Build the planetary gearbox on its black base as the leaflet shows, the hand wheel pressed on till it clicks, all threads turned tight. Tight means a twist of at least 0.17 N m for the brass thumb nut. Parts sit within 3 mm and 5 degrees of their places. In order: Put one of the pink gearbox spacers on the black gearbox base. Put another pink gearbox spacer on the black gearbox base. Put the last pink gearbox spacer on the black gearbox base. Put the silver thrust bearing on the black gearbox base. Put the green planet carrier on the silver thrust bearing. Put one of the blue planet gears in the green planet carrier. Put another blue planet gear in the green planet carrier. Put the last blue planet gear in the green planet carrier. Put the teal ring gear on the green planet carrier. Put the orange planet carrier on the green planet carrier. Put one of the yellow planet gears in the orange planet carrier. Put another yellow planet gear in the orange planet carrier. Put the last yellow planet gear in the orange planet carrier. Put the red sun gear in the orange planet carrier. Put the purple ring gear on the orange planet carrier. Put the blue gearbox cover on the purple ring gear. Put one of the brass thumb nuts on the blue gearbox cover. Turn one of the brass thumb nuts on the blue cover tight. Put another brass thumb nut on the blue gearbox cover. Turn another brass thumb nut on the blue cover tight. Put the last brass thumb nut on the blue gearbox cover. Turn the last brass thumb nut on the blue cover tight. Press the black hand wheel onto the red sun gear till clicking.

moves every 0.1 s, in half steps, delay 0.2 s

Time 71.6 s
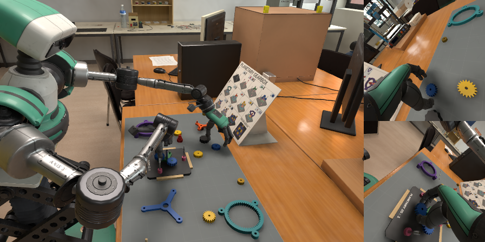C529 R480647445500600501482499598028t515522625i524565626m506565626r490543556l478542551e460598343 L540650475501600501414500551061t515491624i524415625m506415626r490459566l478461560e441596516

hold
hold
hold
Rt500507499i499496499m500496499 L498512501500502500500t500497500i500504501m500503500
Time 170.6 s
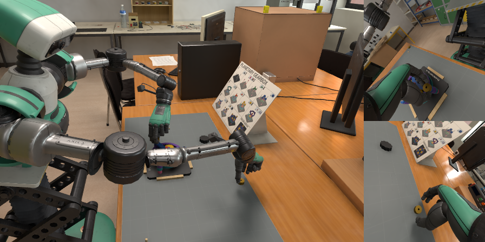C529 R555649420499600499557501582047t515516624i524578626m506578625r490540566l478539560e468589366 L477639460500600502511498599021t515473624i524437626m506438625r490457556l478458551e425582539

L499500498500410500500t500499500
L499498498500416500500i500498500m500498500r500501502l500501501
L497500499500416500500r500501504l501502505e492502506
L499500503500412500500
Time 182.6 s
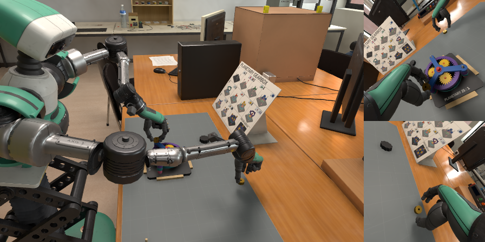C529 R555649420499600499557501582047t515516624i524578626m506578625r490540566l478539560e468589366 L476638460500600499405500470017t515469623i524437625m506437624r490459561l479460555e428568535

L498502501502376504500t501497499m500501500l500500498e553460393
L497500499503380503500t502498500i500500499r500499499l500499499e534432396
L497498499503420501500t502499500m501500500r500500501l500500501e516448430
L498498501503466501500t502499500i501500500m500499500r500500502
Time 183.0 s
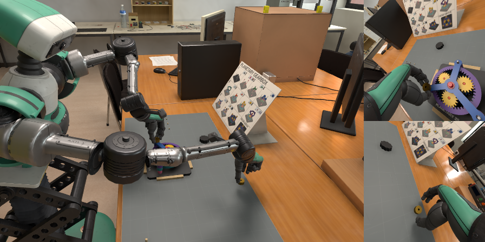C529 R555649420499600499557501582047t515516624i524578626m506578625r490540566l478539560e468589366 L477639460500600499463499407019t515471624i523437625m506437625r490459558l479460553e442566516

Lt501500500i500500501r500500503l500501502
L500498500r500500503l501501502
Lt499500500l501500502
Lt499499500m500501500r500501502l500500502
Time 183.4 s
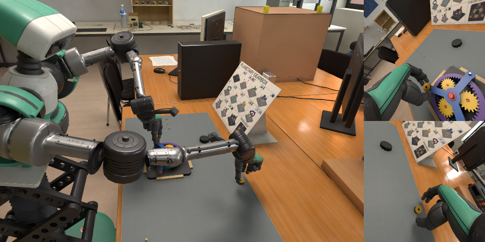C529 R555649420499600499557501582047t515516624i524578626m506578625r490540566l478539560e468589366 L476638461500600501487501401021t516472624i524436625m506436625r490459560l478460555e444559507

L500500500500506500500t500493498i499504499m500503499l500500501
L500500500500516500500t501485496i499508498m500507498r500500499l500500499
L500500500498552501500t502479493i499511496m500510496r500500497l500499498e486482523
L500500500498594501500t502477492i499511496m500510496l501499498
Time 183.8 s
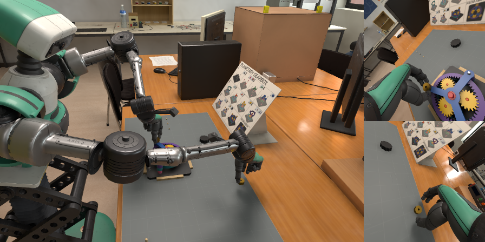C529 R555649420499600499557501582047t515516624i524578626m506578625r490540566l478539560e468589366 L477638460500600501484501401019t515470624i523436626m506437625r490460562l479460557e444559507

L500498500499618498500t502477491i498511496m500511495r500500497l501499498e458468565
L500498500499624498500t503473489i498512495m499512494l500499498
L501498497499624498500t503470487i498514495m499514494r499499498l500500498e436482586
L501498497500622500500t503469486i498515494m499515493r499499498l500500498
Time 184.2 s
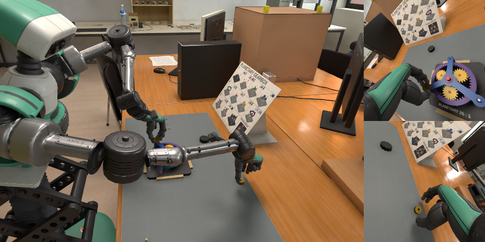C529 R555649420499600499557501582047t515516624i524578626m506578625r490540566l478539560e468589366 L476639460500600500426500433016t516469624i524438625m506438624r491459559l479459554e439555515

L503498497500620500500m500514493l500499498e427504583
L504498498500616500500t503472488i497513496m500513494r500499499e431504568
L503498497499598498500t503473489i497512496
L503498497499572498500t503475490i498511496m500511495r500499499e472480512
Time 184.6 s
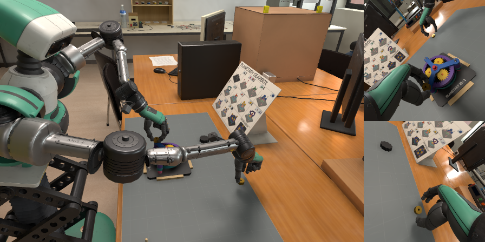C529 R555649420499600499557501582047t515516624i524578626m506578625r490540566l478539560e468589366 L476639460499600501401499514015t515469624i524439624m505438624r490458557l478458551e425553533

L503500497498558501500t502477491m501510496r500499499
L500500496498554501500t502478492i498509497m501509496e495468487
L500498496498552501500t501479492i498508497m501508496e499496498
L502498495500552500500e501538519
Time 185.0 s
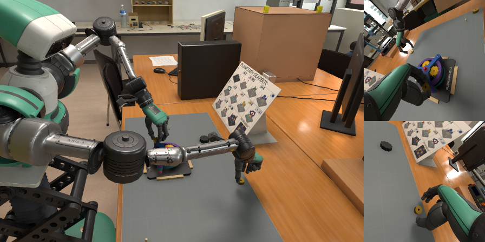C529 R555649420499600499557501582047t515516624i524578626m506578625r490540566l478539560e468589366 L476639460500600501422500563016t515470624i524439624m506439624r490457556l478458551e417550538

L502498495500554500500t502478492e504576531
L500498496499554503500t503474490i499509497m499509496e505588528
L500498496499556503500t503470487i498511496m499511495e511586517
L500498496499572503500t503469487i498512496m499512495e521590504
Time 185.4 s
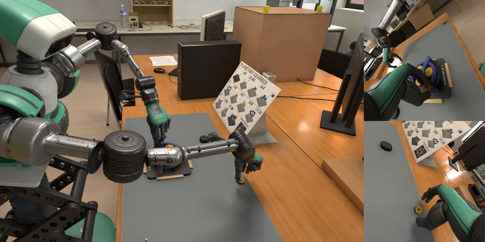C529 R555649420499600499557501582047t515516624i524578626m506578625r490540566l478539560e468589366 L477639460501600501451500587016t516470624i523439624m506439624r490457556l478458551e417556541

L501498497499594503500t502466485i498515495m500514494
L499498498499610503500
L500498496499620503500t501469487
L498496494497598503500t500474489i497514495m500513494
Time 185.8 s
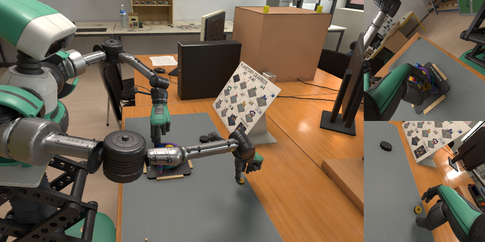C529 R555649420499600499557501582047t515516624i524578626m506578625r490540566l478539560e468589366 L477639461501600501506499600015t517468623i524438625m506439624r490457556l478458551e421573542

L498496494498550505500t499478492i497512496m500511495
Lt499481494i497510497m500509496
L497496497501502502500t498484495i498509498m499508497
Lt498485495i498508497m499507497
